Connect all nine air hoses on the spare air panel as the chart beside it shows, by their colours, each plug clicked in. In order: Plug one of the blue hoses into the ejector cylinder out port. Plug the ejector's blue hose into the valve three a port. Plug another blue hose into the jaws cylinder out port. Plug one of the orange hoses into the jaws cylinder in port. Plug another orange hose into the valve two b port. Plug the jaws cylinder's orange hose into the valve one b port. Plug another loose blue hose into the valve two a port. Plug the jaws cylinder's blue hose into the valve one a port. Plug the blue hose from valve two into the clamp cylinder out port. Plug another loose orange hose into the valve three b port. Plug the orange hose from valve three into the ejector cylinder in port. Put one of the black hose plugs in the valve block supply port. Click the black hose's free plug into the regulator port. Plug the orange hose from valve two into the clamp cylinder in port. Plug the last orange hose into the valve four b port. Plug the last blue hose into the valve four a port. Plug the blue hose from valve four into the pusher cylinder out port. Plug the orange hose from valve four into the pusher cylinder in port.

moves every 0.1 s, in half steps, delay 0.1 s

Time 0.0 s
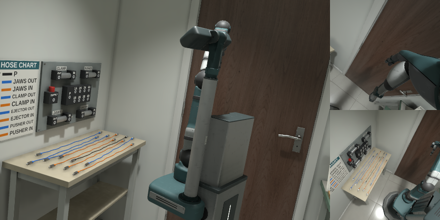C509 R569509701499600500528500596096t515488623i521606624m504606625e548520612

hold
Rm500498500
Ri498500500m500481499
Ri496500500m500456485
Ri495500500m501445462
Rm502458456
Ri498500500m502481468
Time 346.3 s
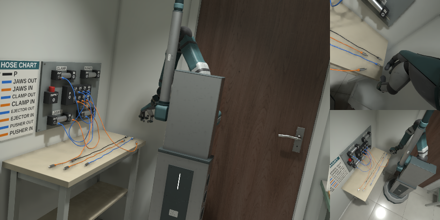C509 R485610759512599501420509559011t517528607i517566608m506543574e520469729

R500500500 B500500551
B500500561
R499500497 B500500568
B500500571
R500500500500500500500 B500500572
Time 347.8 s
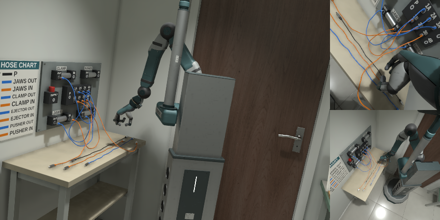C509 R455610716510599507401509512011t517528607i517566608m506543574e501469708

hold
hold
R505506516502504501500
R508512534504504501500
R511516544511498506500
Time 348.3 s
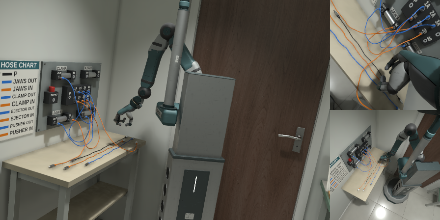C509 R456611720509599508401508514011t517528607i517566608m506543574e500470710

R515518549520490511500
R518520553525486513500
R519522555530486512500
R524526554530486510500
R525526553531486508500
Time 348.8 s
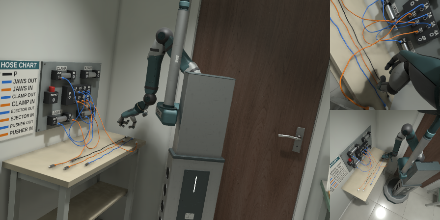C509 R460617734497595531400496503011t517528607i517566608m506543574e494478720

R526528549532488506500
R529530546532488506500
R532532542534490505500
R531528534528492503500
R519514519516496503500
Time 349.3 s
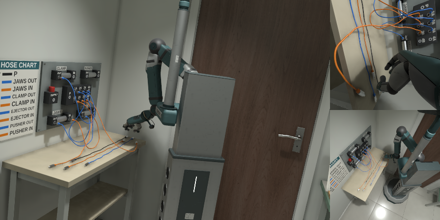C509 R467624746488582556401492490011t517528607i517566608m506543574e486494732

R506504506
hold
hold
hold
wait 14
R510516508506500500500
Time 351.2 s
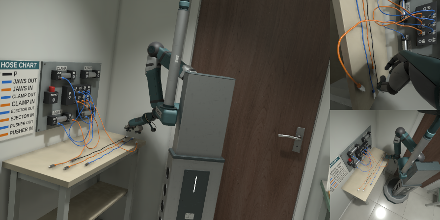C509 R468625747487581558401491490011t517528607i517566608m506543574e486496733

R520536517513500500500
R527554526517500499500
R532564530519500500500
R527562528516502501500
R518554523511502499500
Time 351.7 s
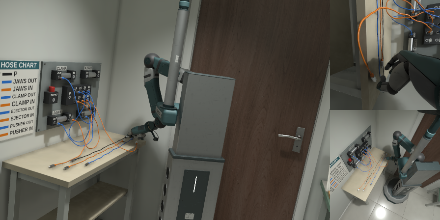C509 R474637753487572568401493489011t517528607i517566608m506543574e483513741

R508538515504502499500
R501522509
R501510504
R502504501500500500500
hold
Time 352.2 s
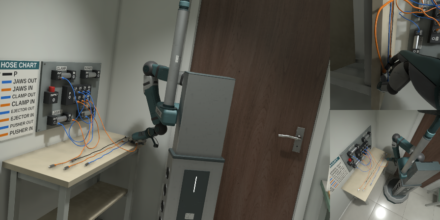C509 R475644757488570571401493490011t517529606i517566608m506543574e482525745

hold
R500502500t501499501
R500504500t502499501
Rt502498501
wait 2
Rt502503501i501495499
hold
Ri501495500
Rt501503501i500495500
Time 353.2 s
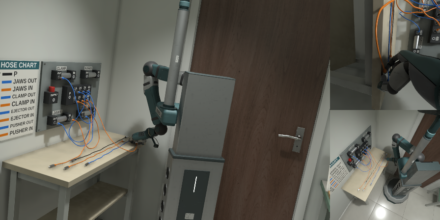C509 R476644757488570571401493490007t516531606i518562608m506543574e482525745

Ri500495500
Rt501499500i500495500
Rt502497500i501495500
Rt502503498i501496498m500501499
R500504500t502510496i502492495m500500497
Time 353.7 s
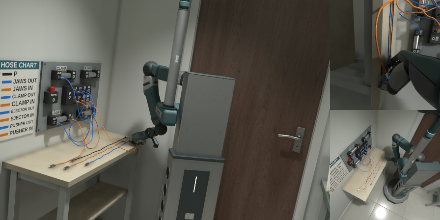C509 R475644757488570571401493490004t517531606i519558608m506543574e482525745

Rt502515493i502488492
Rt502513494m500500497
Rt502514494i501487493m500500497
Rm501500497
Rm501500497
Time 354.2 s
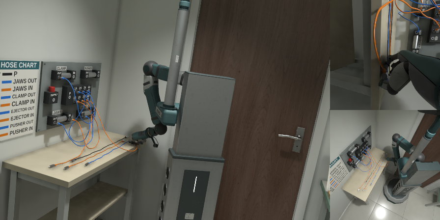C509 R475644756488570570401493490001t516534605i519558607m506543569e482525745

hold
Rt503513493i503486492m500500497
Rm499496501
Ri503488493m499497502
Rm499497503
Rm499498503
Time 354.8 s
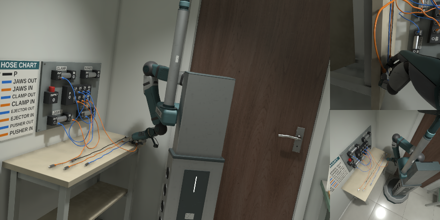C509 R475644757488570571401492490000t517535605i523557607m506540569e482524745

Rm500497503
Rm500497503
Rm500498503
Ri497493497m500498503
Rm500498503
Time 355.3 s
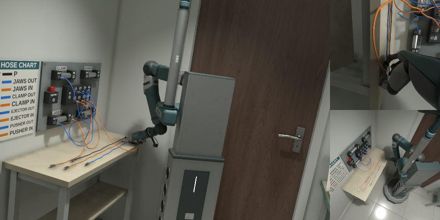C509 R475643757488570570401492491000t516536605i524557607m506536573e482524745

Rm500498503
hold
hold
Ri500494497
R496502505
R492492506
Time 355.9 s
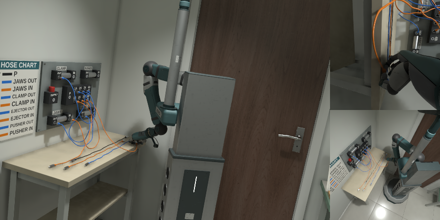C509 R475644756488570570401493490000t516536605i521558607m506534576e482524745

R481480506501496496500t502511494
R473472504504490493500t502510495
R466470501508486488500
R460470501510480482500
R456470500511478479500
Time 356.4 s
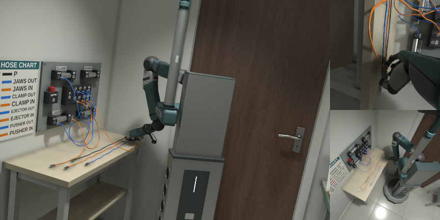C509 R468638757487568572402501481000t516537604i522559608m506534576e482512740

R456472500513476479500t502509495i499493496
R454476499513474479500
R452478499514474477500
R450476498513474479500
R451476496513476479500
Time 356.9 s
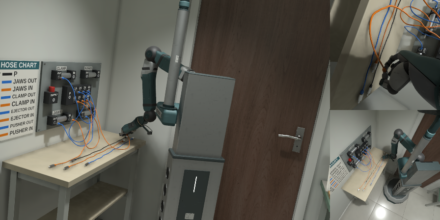C509 R455631758482561577411524460000t516537604i521560608m506534576e484499733

R451478496513474479500
R451480496513474481500
R451482496513474481500
R451482496513474481500
R451480496513474481500
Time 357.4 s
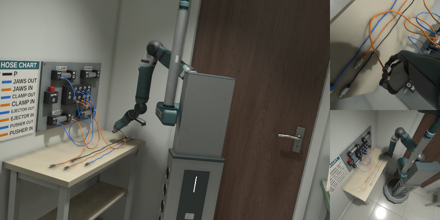C509 R441625757473555579430546445000t516537604i521560608m506534576e485492726

R449480495513472481500
R449482495513472481500
R448482497513472481500
R448482497511472480500
R449482495510472482500
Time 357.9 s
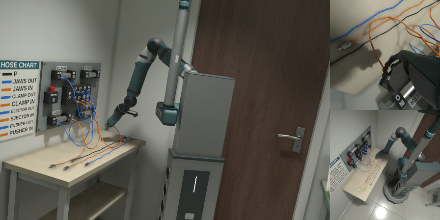C509 R428620757463551578453562437000t516537604i521560608m506534576e485490723

R449482494511472485500
R453484495510474484500
R458484494506478487500
R463484492504486493500
R473488493503492499500
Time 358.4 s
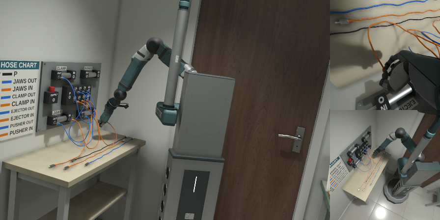C509 R415615755452550572480573435000t516537604i521560608m506534576e484490720

hold
hold
R500500500500500500500
hold
hold
hold
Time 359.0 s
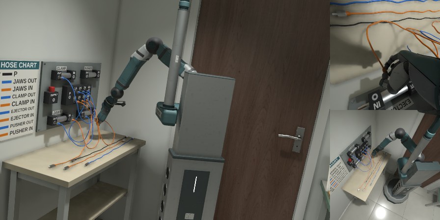C509 R411614754450550571483574435000t516537604i521560608m506534576e484490719

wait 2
R499494510497506501500
R496490524495512503500
R496486537494516504500
R495482545494520506500
R494482544494520506500
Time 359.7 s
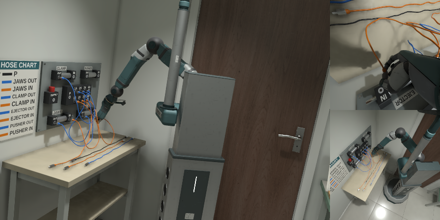C509 R410611762457551574473571435000t516537604i521560608m506534576e485490722

R494486538494516504500
R489490526497510503500
R489496513
R489498507500502500500
R492500504
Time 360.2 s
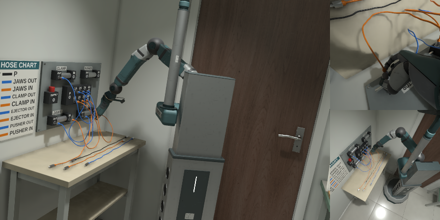C509 R408609768462553576466568436000t516537604i521560608m506534576e485491724

R495500503
R496500501
R496500501500500500500
R495498503
R495498503
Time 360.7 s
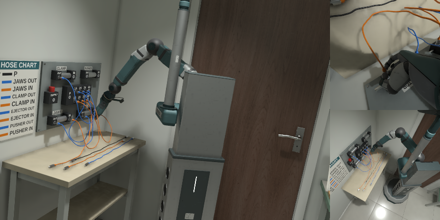C509 R407609768463553576466568436000t516537604i521560608m506534576e485492724

hold
hold
hold
R500500500
R507500498
R506502500
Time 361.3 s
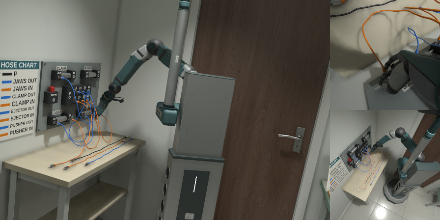C509 R407609768462553576466568436000t516537604i521560608m506534576e485492724

R504504501
R497504503
R495502503
R495500503
R495498503
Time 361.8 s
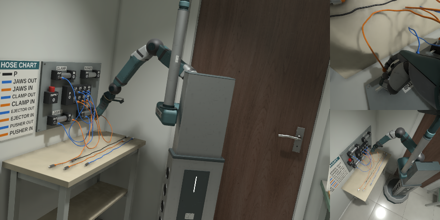C509 R407610769463553576465568436000t516537604i521560608m506534576e484492725

hold
hold
hold
hold
R497498501t502505499i499493497m501509497
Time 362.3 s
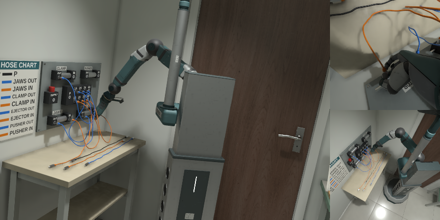C509 R406610769463553576465568436000t516537604i521560608m506534576e484492725

R496498501t503512494i500486492m501508496
R496496499t504518489i502481487m501505495
R496494501t504519489
R493494502m500500497
R488494504m500500497
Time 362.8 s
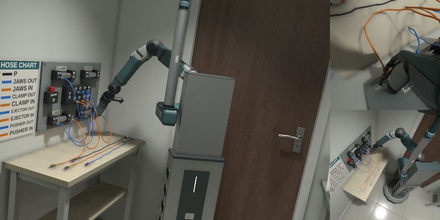C509 R406610768463553576466568435000t517537605i518560608m507541571e484492724

R485494506m500500497
R484492505
Rm500500497
hold
R493494502
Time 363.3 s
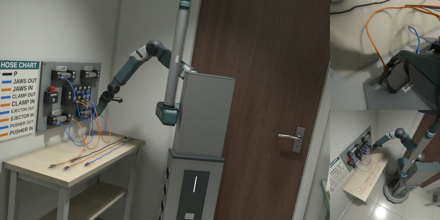C509 R405610769463553576466568435000t518538604i519560608m507541567e484493725

R497494501t501517490m500501498
R498494499
hold
Rm500502499
hold
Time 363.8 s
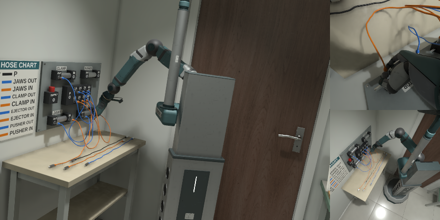C509 R405610769463553576466568435000t518538604i518560608m507544564e484493725

Rt501513493i503485491
R498496499t500505498i501494498m500499500
R498498499t500499500i500501500m500498501
Rt500497501i500502500
R499498502
R504500499
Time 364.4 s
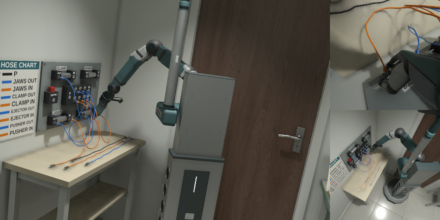C509 R405609769462553576466568436002t517535605i518562608m507542564e484493724

R511502493
R513502492t500500499
R511502493
R508502496
Rm500500501
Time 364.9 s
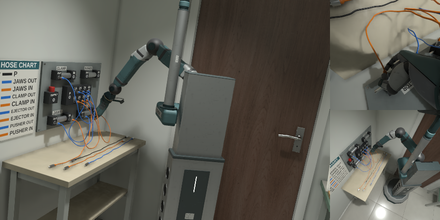C509 R407610767462553576466568435003t517535605i518562608m507542564e485492724

hold
R501500498
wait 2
R499498497
hold
R499500497500500500500
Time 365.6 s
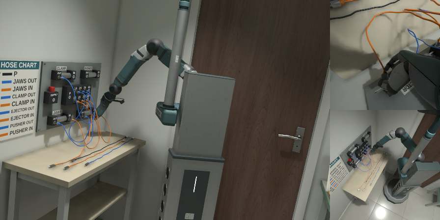C509 R408610767462553576466568435003t518534605i518562608m507542565e485491724

hold
hold
hold
R501500498t500499502i500495500m499501509
R499500497
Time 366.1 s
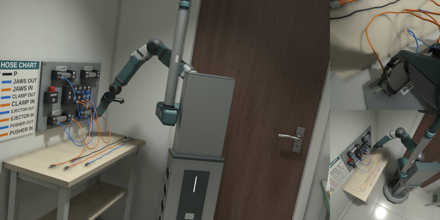C509 R407610766462553576466568435003t518534605i518562608m507542566e484491724

Rt500499501i501495500
Ri501495500
R501498503i501495500m500501501
R501498504i500499499
R498498506t500505498i500496497m500500499
